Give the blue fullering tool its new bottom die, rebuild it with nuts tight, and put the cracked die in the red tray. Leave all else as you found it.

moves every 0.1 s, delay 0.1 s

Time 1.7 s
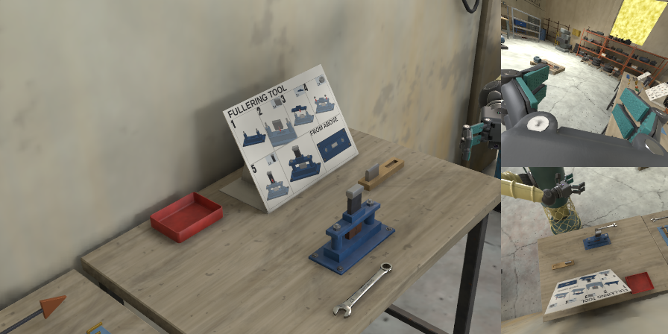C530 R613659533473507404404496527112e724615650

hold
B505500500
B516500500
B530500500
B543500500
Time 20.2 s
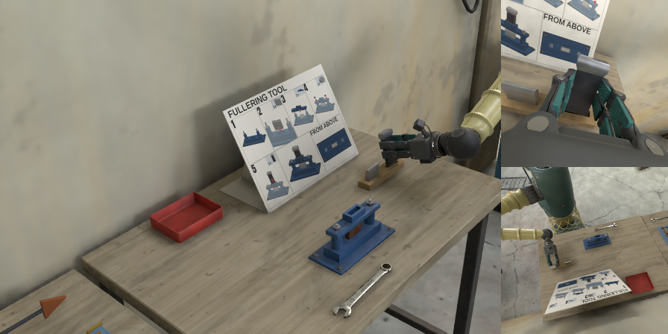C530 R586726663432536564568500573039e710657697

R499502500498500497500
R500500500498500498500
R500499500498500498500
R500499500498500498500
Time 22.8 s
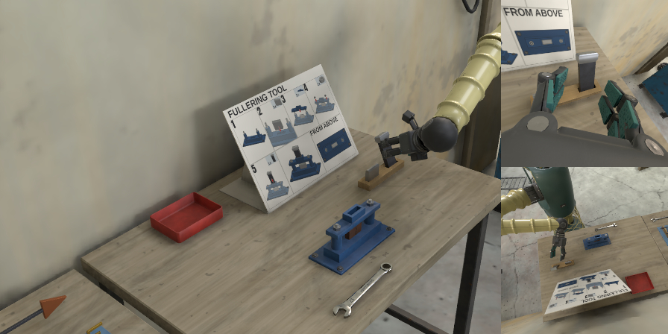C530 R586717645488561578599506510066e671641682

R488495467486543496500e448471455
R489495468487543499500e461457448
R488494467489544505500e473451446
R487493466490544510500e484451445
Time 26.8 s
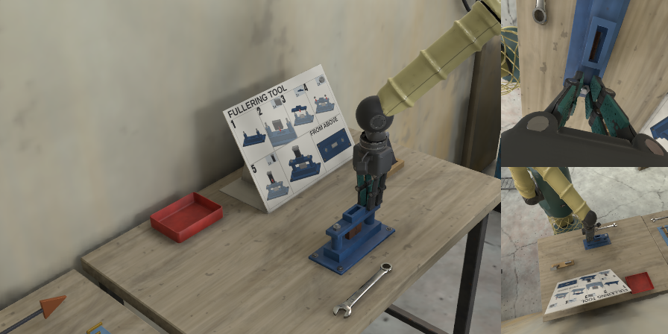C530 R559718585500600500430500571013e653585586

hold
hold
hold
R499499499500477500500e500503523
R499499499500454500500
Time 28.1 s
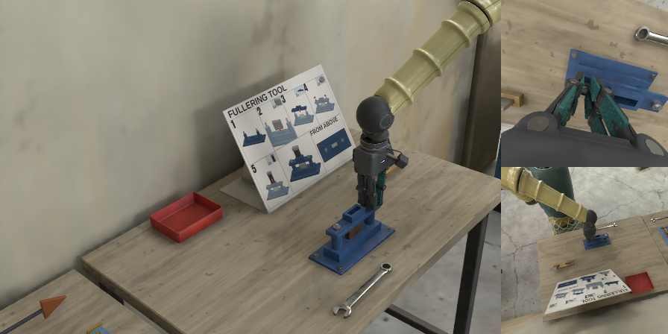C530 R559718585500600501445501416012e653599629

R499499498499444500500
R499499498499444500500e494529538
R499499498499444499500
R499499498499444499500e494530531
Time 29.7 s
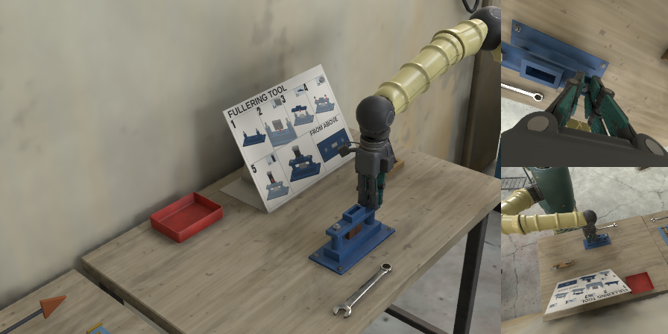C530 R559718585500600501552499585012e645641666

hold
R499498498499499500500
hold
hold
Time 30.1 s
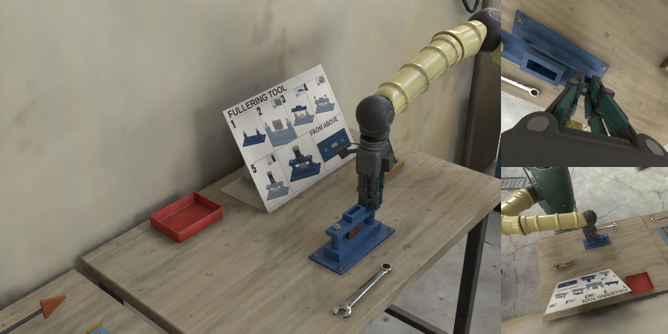C530 R559718585500600501550499586012e645641666

R499498498500500501515
R500498498500504501513
R501499499500523500500e502493498
R500500500499543500500
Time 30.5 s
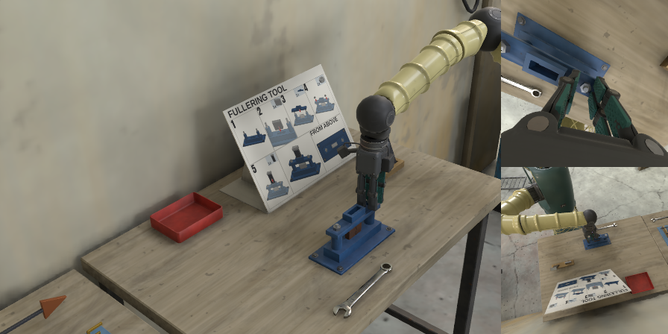C530 R559717585500600501562500578026e645639666

R500500500499552500500e505480490
R500499499500554500500e505479489
R500499500500554500500
R500500501500555500500e506477486
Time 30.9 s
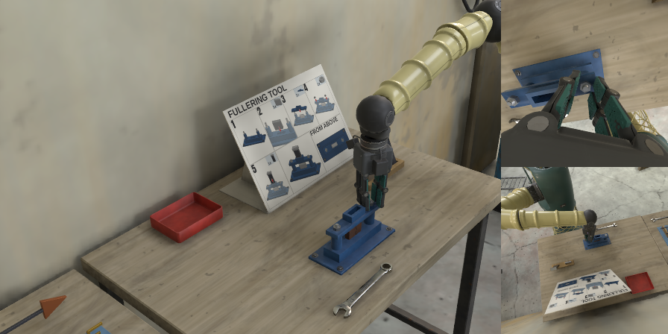C530 R559717585500600500598500520025e647633662

R501500500500555500500
R500499500500555500500e505476483
R500499500500555500500
R500500500500555500500e505475480
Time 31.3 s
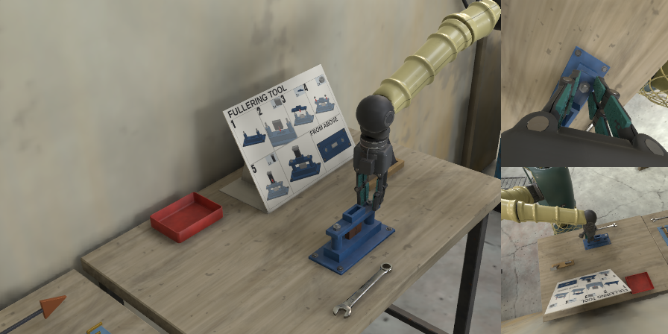C530 R559717585500600500575500434025e649620653

R500499499500554500500
R500499499500554500500e505475475
R500499500500554500500
R500500500500554500500e505474470
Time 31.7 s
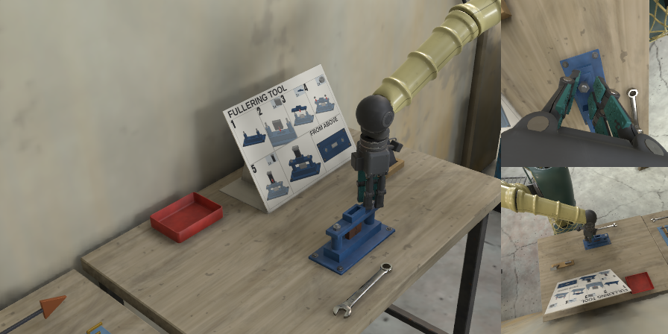C530 R559717585500600500503500400025e651609642

R500500500500555500500e505474468
R500500500500555500500
R500499500500554500500e504476462
R500499499501554500500e504478461
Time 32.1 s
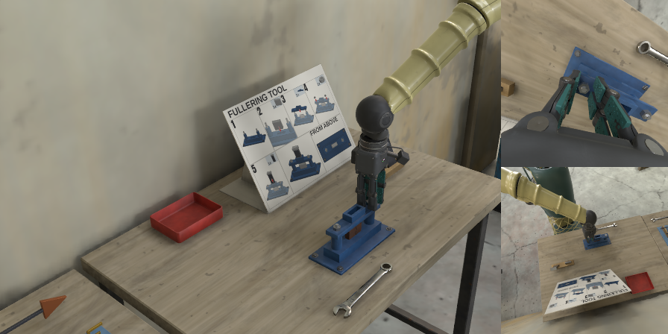C530 R559717585500600500429500429025e653598627

R500500500500554500500
R500500500500554500500
R501499500500555500500e502482453
R501499499501555500500
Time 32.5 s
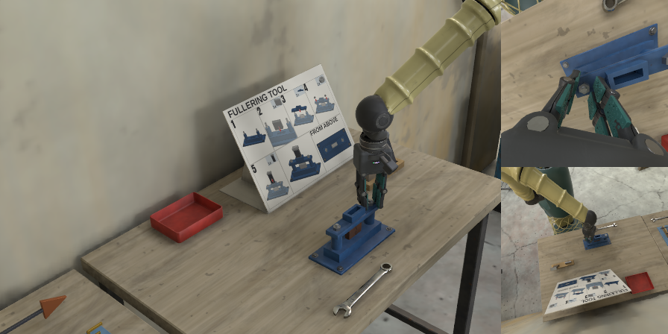C530 R559717585500600500400500504025e654589607

R500500500500554500500e500488452
R500500500500554501500
R500500500500554500500e499493451
R500499500501546500481
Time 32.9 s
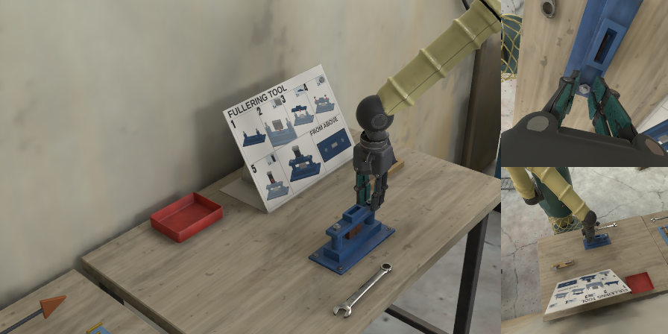C530 R559717585500600500434500576026e653585586

R499500500501509500500e500500492
R500500500500468500500
R500500500499448500500
R500500500499444500500e501508555
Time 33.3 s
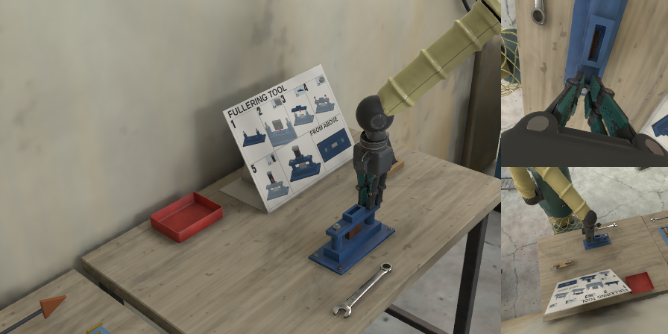C530 R559717585500600501418499558012e654586591

R500500499500444500500e500512557
R500500499499445499500
R500500499499445499500
R500500499499445499500e498520551
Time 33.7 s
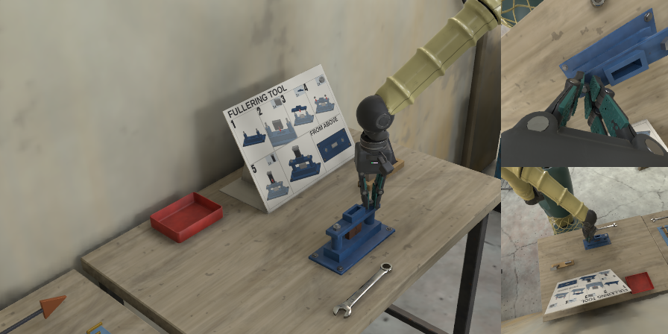C530 R559717585500600501402500479012e654591613

R500500499499445500500
R500499499499445500500e496525548
R500499499499445499500
R500499499499445499500e495528542
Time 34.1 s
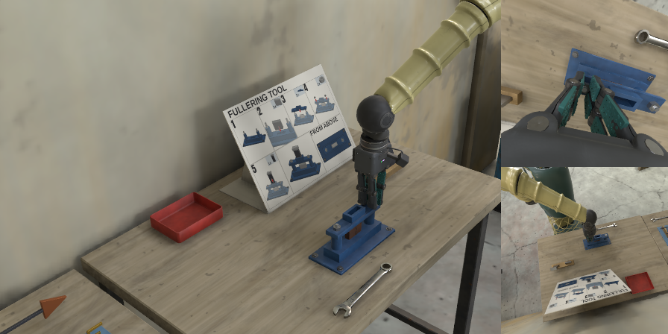C530 R559717585500600501448501414012e653600632

R500499499499445500500
R500499499499445500500e495529536
R500499499499445500500
R500499499499445500500e495529529
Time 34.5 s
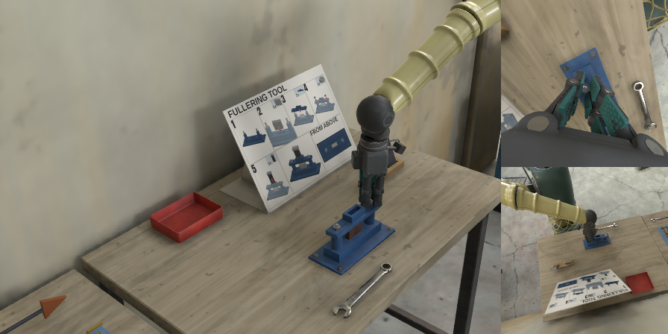C530 R559717585500600501528501404012e651612646

R500499498500445500500e494530527
R500499499500446500500
R500499499499446499500e494527521
R500499499500445499500
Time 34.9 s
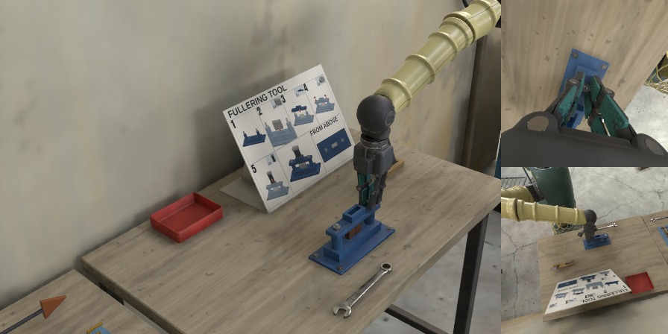C530 R559717585500600501589501454012e649624656

R500499499500445500500e495526517
R500499498499446500500
R500499499499446500500e495524514
R500499498500446500500e494523513
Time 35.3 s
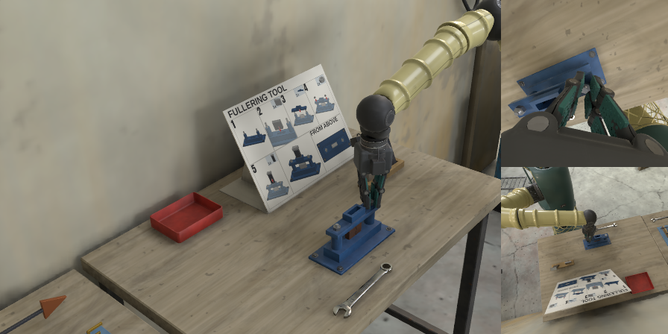C530 R559717585500600501594500534012e647634663

R500499499500445500500
R500499499500449500500e495521509
R500499499500468500500
hold
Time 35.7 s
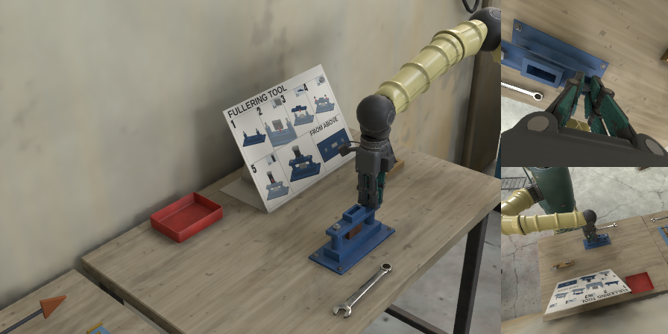C530 R559717585500600501552500586012e645642667

hold
hold
R500500499500500500500
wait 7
R500499499499523500514
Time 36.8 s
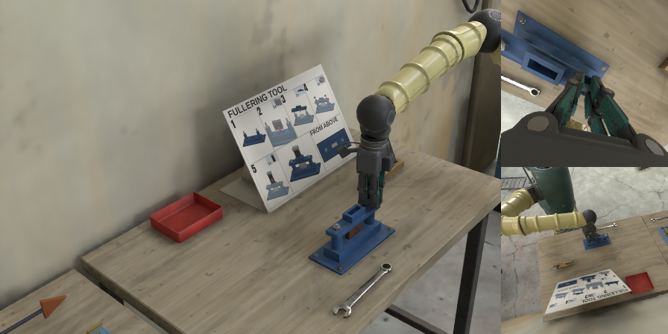C530 R559717585500600501550500586012e645642667

R500499499499546500500e503484492
R500499498500554500500
R500500499500554500500e504479488
R500499500500554500500
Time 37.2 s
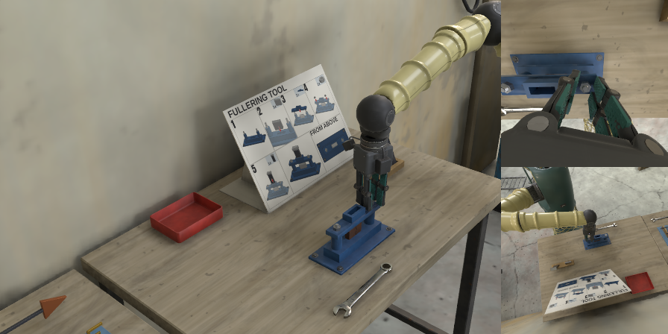C530 R559717585500600500595500530026e647633663

R500499500500555500500e505478487
R500499500500555500500
R500500500500554500500e505477484
R500499500500554500500
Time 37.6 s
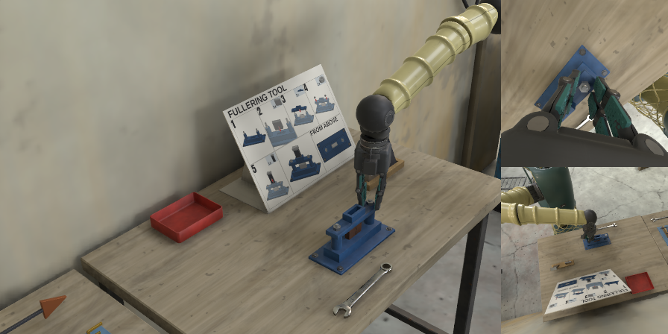C530 R559717585500600500587500451026e649623656

R500499499500555500500e505475480
R500499499500554500500
R500500500500554500500e505474476
R500500500500555500500
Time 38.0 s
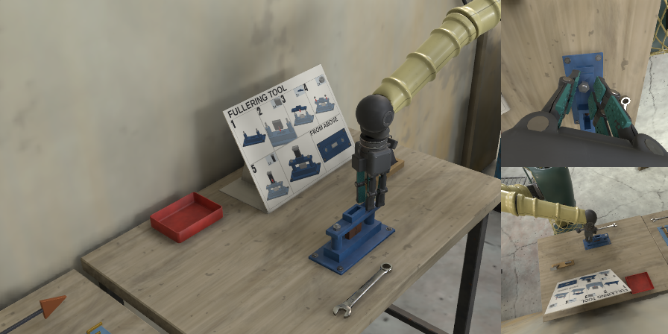C530 R559717585500600500524500403026e651612646

R500500500500554500500e505474471
R500499500500554500500e506475470
R500499500500554500500e505475466
R500499500500555500500e505475462
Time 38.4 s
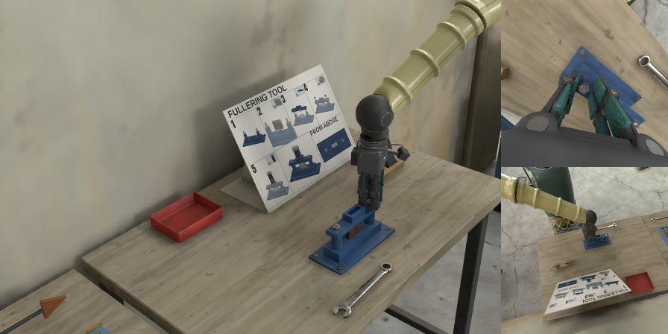C530 R559717585500600500445500416026e653601633

R500500499501554500500e504477460
R500500500501555500500
R500500500500555500500e503479456
R500499500500554501500
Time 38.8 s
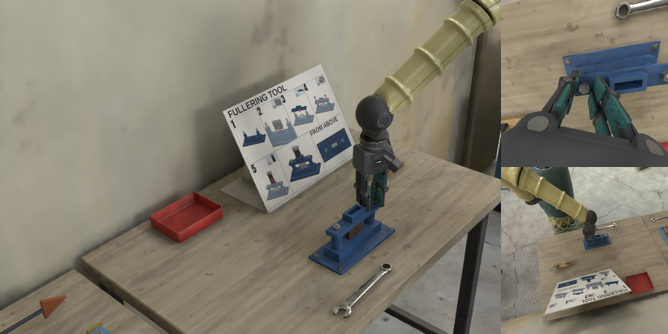C530 R559717585500600500401500484026e654592614

R501500500500553500500e502484454
R500500500500554500500e501488453
R500500500501555500500e500490451
R500499500501554500500
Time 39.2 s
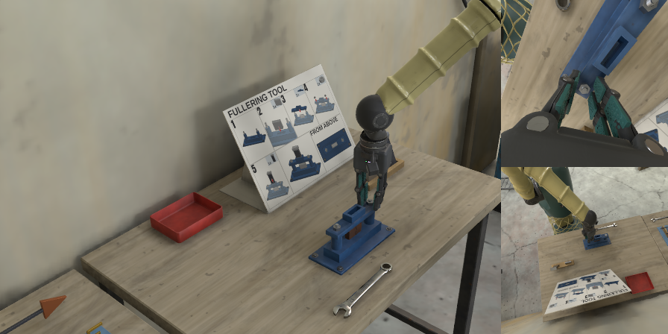C530 R559717585500600500421500561026e654586593

R500499499500547500480
R500500500500509501500e501499492
R500500500500468500500
R500500500499448500500e501506549
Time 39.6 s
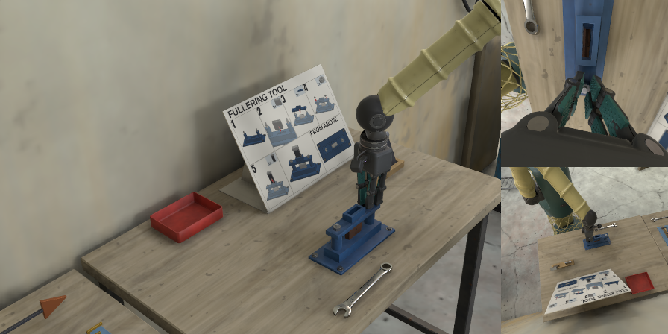C530 R559717585500600501432500573013e654585588

R500500499500444500500e500509554
R500500499500444500500
R500499499499445499500e499516553
R500499499499445499500
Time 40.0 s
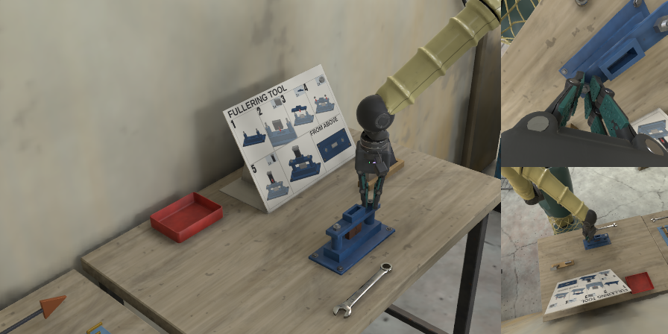C530 R559717585500600501400500499012e654590610

R500499499499445500500e498521551
R500499499499445500500
R500499499499445499500e496525546
R500499498500445500500
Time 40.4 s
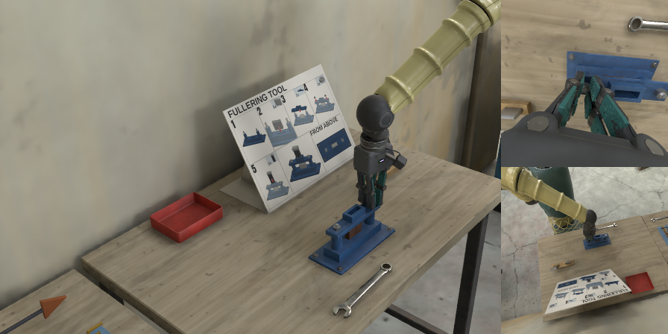C530 R559717585500600501432501426012e653599629

R500499498499445500500e495528540
R500499498499445499500
R500499499499445499500e495530535
R500499498499446500500
